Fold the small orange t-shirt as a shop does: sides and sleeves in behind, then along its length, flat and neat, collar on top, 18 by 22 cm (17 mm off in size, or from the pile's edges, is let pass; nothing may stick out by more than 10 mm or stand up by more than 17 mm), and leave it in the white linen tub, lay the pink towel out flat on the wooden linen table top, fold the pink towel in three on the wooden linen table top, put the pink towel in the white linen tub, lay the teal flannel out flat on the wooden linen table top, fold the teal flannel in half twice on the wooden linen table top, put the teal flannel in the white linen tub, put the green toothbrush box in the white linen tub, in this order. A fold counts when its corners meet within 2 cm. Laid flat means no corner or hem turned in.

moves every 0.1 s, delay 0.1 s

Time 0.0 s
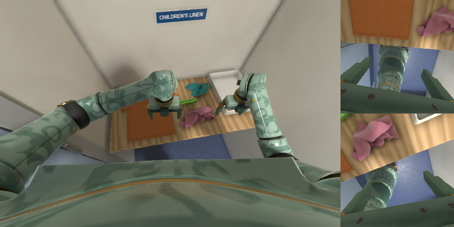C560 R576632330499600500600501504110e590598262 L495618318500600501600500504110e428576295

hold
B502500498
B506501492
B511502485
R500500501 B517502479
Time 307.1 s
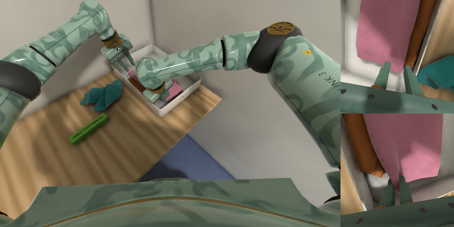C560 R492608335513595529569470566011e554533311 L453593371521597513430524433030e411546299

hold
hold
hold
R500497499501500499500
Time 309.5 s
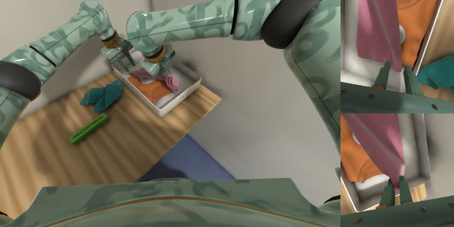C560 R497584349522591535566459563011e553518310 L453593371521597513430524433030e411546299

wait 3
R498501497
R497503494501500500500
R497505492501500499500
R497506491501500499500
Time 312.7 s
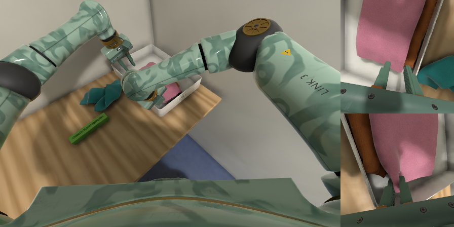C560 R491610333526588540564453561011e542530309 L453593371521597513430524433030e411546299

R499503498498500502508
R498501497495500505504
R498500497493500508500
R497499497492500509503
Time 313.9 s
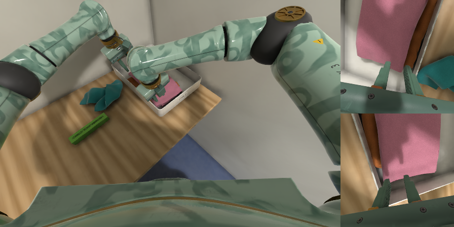C560 R489599331509597524570476567031e553527311 L453593371521597513430524433030e411546299

hold
hold
hold
hold
R504505498496500502504
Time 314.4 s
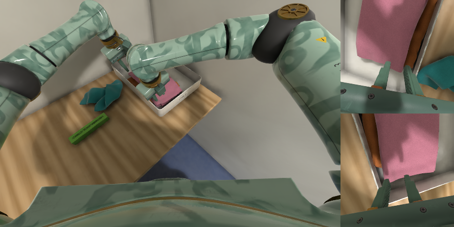C560 R489599331510597524570476567031e553526311 L453593371521597513430524433030e411546299

R508511496493500504509
R510515495493501505500
R509518494494501504500
R506519495495500503500
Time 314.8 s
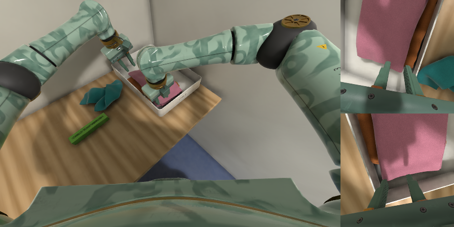C560 R492604330504599515572486568040e558530312 L453593371521597513430524433030e410546299

R503518497497499503500
R502516499
R501513499
R500508499
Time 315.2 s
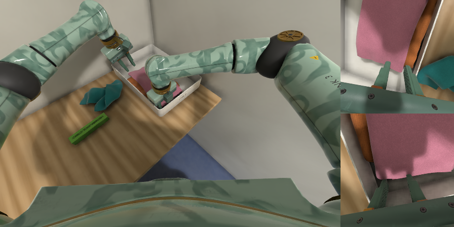C560 R493612329501599511572491569040e562537311 L453593371521597513430524433030e410546299

hold
hold
hold
R501501499500500499497
R502502500501500498490
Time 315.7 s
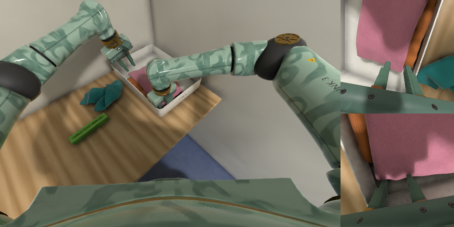C560 R493613329501599512572491569040e562538311 L453593371521597513430524433030e411546299

R502501501502501498500
R502500501502501498494
R503500502502500498500
R503501502502500497495
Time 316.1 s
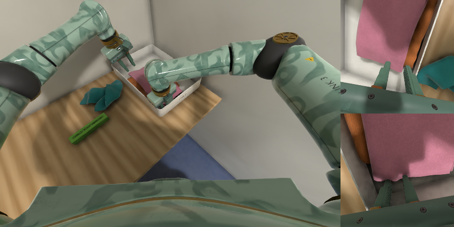C560 R494614329504599514572487568024e561538311 L453593371521597513430524433030e411546299

R503500502503500496500
R502500502503500497500
R501500501502500498500
hold
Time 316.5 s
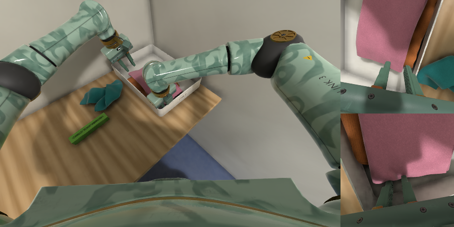C560 R495614330509598518571481568019e559537312 L453593371521597513430524433030e411546299

hold
R501500500500500500496
R502500501500500500491
R502500501
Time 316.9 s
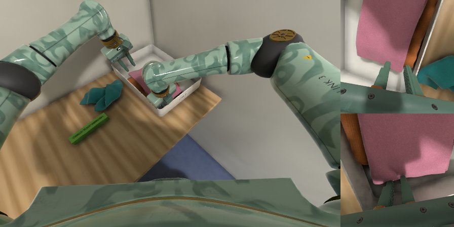C560 R495614331509598519571480568011e558536311 L453593371521597513430524433030e411546299

R502500501500500500494
R502500501500500500494
R502501501
R502501501
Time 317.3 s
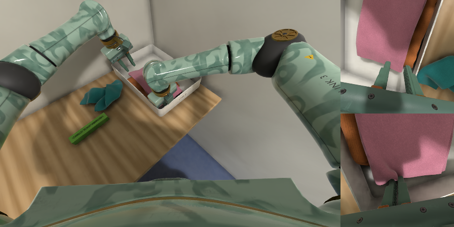C560 R496613331509598519571480568006e559536312 L453593371521597513430524433030e411546299

hold
R501501500500500500490
hold
hold
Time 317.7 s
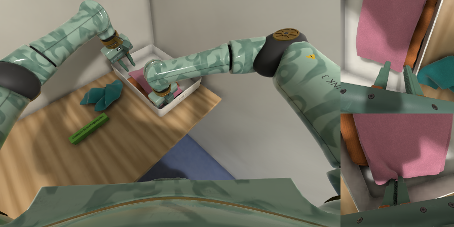C560 R496613332509598519571480568004e560536312 L453593371521597513430524433030e411546299

hold
R499498499501500499500
R499493500502500498500
R499488500504500497500
R499482501505500496500
R499479503506499496500
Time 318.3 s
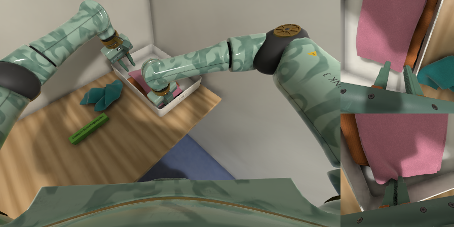C560 R496610332512597522570476567004e558533312 L453593371521597513430524433030e411546299

R500478505506499496500
R500486503504500498500
R500495501
hold
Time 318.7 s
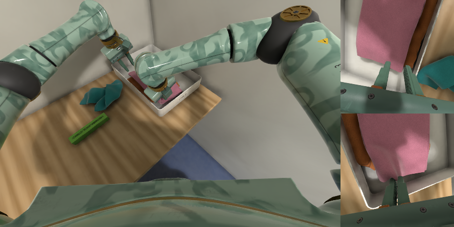C560 R496602333516594529569468565004e556527312 L453593371521597513430524433030e411546299

hold
R500496501
R501492502501500499500
R501490503
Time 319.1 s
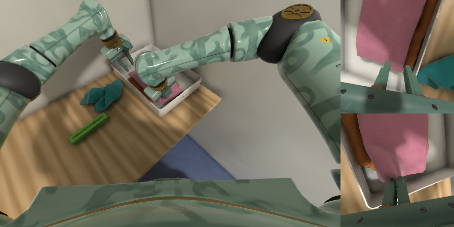C560 R496601334516594530569468565004e556527312 L453593371521597513430524433030e411546299

R501489504
R502486506
R503484508501500499500
R504483510
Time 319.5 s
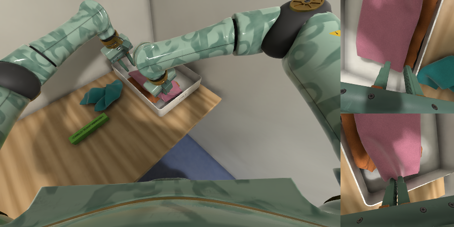C560 R497596336517594530568467565004e557524311 L453593371521597513430524433030e411546299

R504481512
R505480515
R506480516
R506481517
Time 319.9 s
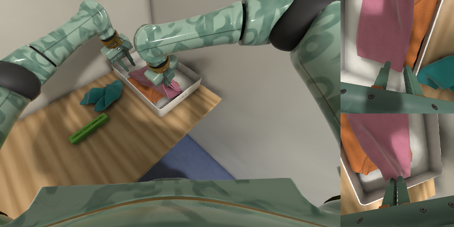C560 R499588342517594531568466565004e558520311 L453593371521597513430524433030e411546299

R505483517
R504485515
R503487513
R502489511
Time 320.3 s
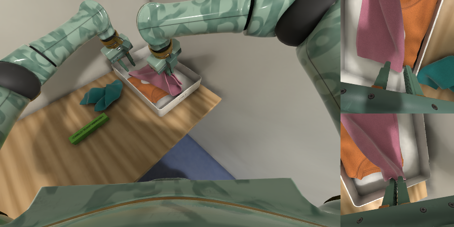C560 R500582349517594531568466565004e559517311 L453593371521597513430524433030e411546299

R502492509
R502494508
R501495506
R501496503
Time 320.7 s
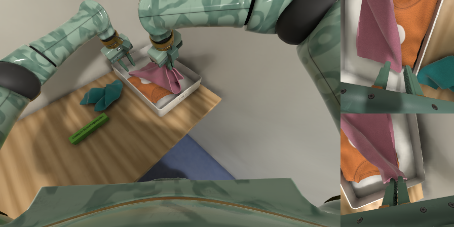C560 R501578353517594531568466565004e559516311 L453593371521597513430524433030e411546299

hold
hold
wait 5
R501499503
R502498507
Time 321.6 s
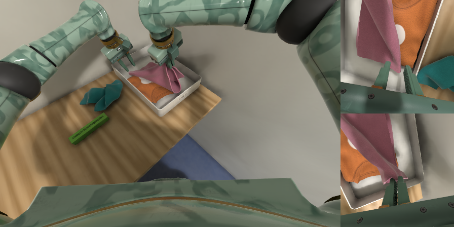C560 R501578354517594531568466565004e559516311 L453593371521597513430524433030e411546299

R502497511
R503496514
R504496515
R504496515
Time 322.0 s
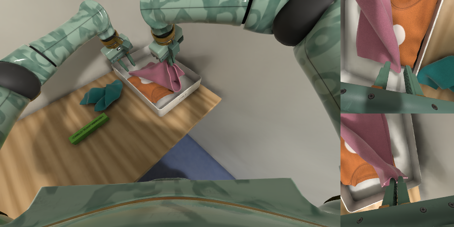C560 R502577359517594531568466565004e558517311 L453593371521597513430524433030e411546299

R503497512
R502498509
hold
R501499501
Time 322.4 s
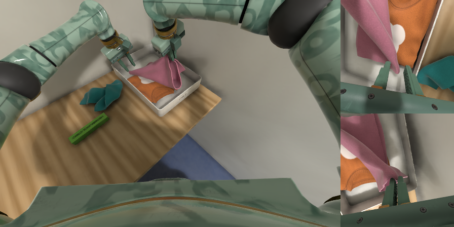C560 R504576364517594531568466565004e557518311 L453593371521597513430524433030e411546299

hold
hold
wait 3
R501501499
R502504499
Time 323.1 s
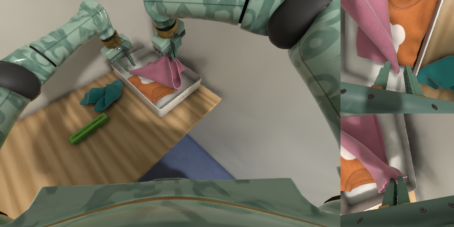C560 R504576365517594531568466565004e557518311 L453593371521597513430524433030e411546299

R504507499
R505509500
R506510500
R506510499
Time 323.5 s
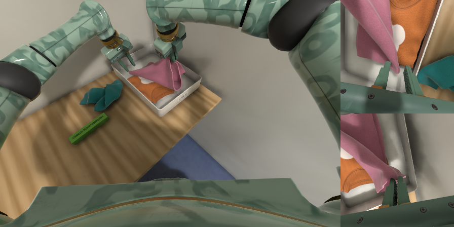C560 R505579365517594531568466565004e558520311 L453593371521597513430524433030e411546299

R505508499
R503505499
hold
hold
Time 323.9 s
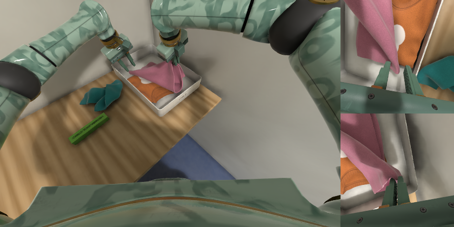C560 R507583365517594531568466565004e560522311 L453593371521597513430524433030e411546299

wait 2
R499498497
R497496494
R496494492
R495494491
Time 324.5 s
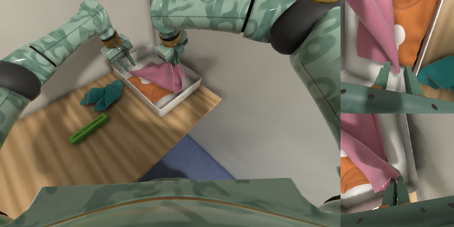C560 R506582363517594531568466565004e560521311 L453593371521597513430524433030e411546299

R495495489
R494496487
R493496485
R492497483
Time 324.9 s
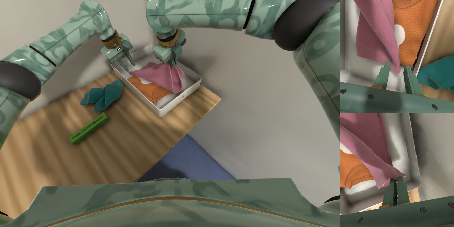C560 R504580359517593531568466565004e560519311 L453593371521597513430524433030e411546299

R492501479
R492505476
R492507475
R492509475
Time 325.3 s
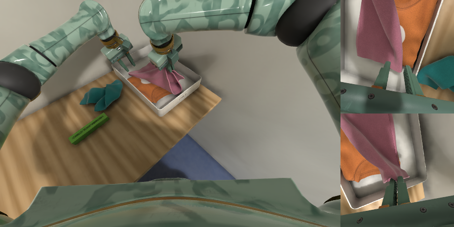C560 R501581350517593531568466565004e560517311 L453593371521597513430524433030e411546299

R492510477
R492510479499500500500
R493510482498500501500
R494511485498500501500
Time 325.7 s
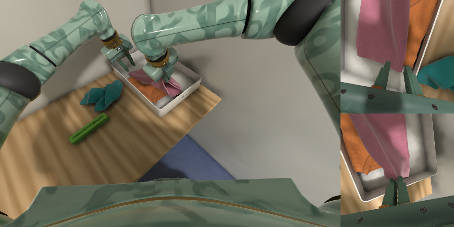C560 R498585341517594531568466565004e558517311 L453593371521597513430524433030e411546299

R495510488498500501500
R495509489498500501500
R496509491
R497508493499500501500
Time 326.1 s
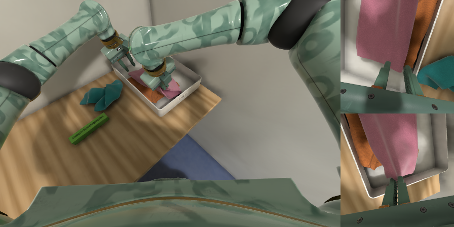C560 R495590335516595528569469566004e556519311 L453593371521597513430524433030e411546299

R498507494
R498506495
R499503497499500500500
hold
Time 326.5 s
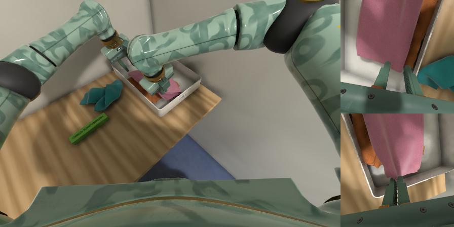C560 R494593333515595527569470566004e555521311 L453593371521597513430524433030e411546299

hold
hold
hold
R499503498
R498508496
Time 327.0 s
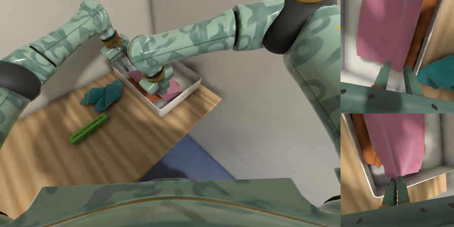C560 R494593332515595526569471566004e555521311 L453593371521597513430524433030e411546299

R498512494500500501500
R497513493
R498516493498500501500
R498519493497500502500
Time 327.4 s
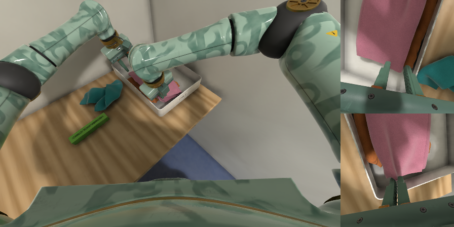C560 R493598330514596526569472566004e555524311 L453593371521597513430524433030e411546299

R499519495497500502500
R499517496497500502500
R500514497
R500511498499500502500
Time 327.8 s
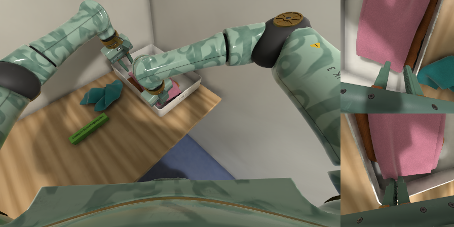C560 R492606328512597521570476567004e555530311 L453593371521597513430524433030e411546299

R500508499
R500505499498500502510
R499503497496500503500
R498501495495500505505
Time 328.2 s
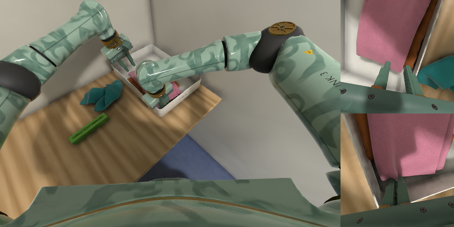C560 R492610328510598520571479568014e556533311 L453593371521597513430524433030e411546299

R498499495494500506500
R499496496495500506500
R500491497
R499485498501500500500
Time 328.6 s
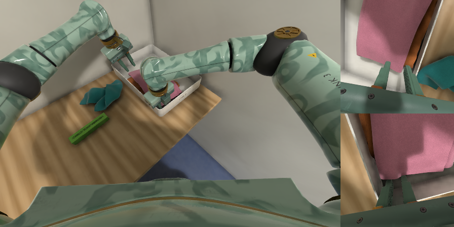C560 R492610326502599512572490569019e560535312 L453593371521597513430524433030e411546299

R500479500
R500475502502500501500
R502473505
R503475507501500501500
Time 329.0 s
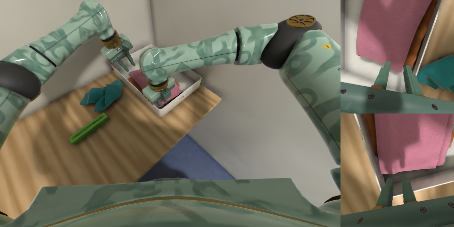C560 R492602326501599514572490569019e561530312 L453593371521597513430524433030e411546299

R502485505501500501500
hold
hold
hold
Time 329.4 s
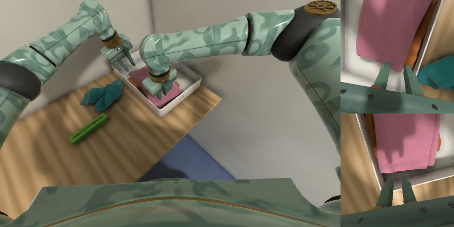C560 R492595329500599515572490569019e563526312 L453593371521597513430524433030e411546299

hold
R505502505499500500500
R511505511498500500500
R514508515497500501500
R515509515497500501500
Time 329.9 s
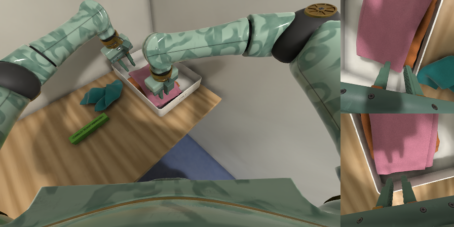C560 R495596331500599513572491569019e565527312 L453593371521597513430524433030e411546299

R515511514497500501500
R514514513497500501500
R512517511497500502500
R510518509498500502500
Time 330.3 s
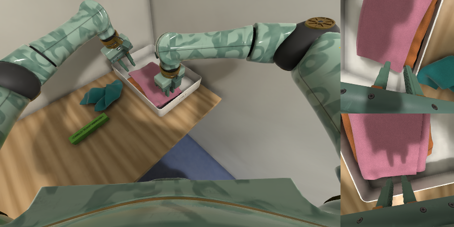C560 R501602337498600508572496569019e570532311 L453593371521597513430524433030e411546299

R508517506499500502500
R504515503499500502500
R502512502
R501509500
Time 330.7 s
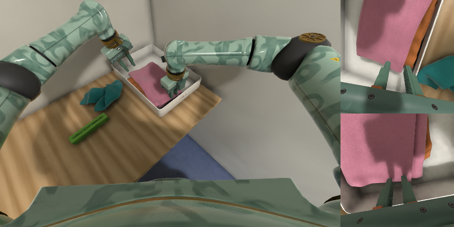C560 R504609340495600505572500569019e572538311 L453593371521597513430524433030e411546299

R500506500
R500504500
R500503499
R500502499
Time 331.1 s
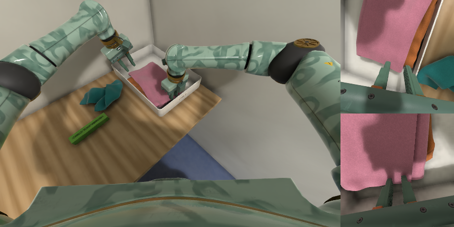C560 R504612341495600505572500569019e572540311 L453593371521597513430524433030e411546299

hold
hold
R502501501
R503501502
R504501503
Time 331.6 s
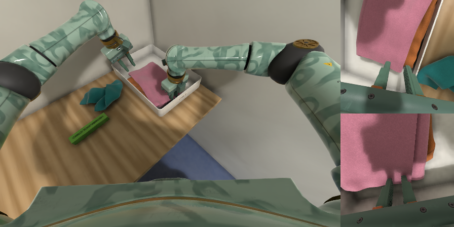C560 R504613341495600505572500569019e572540311 L453593371521597513430524433030e411546299

R505501504
R505501504
R505501503
R504500502
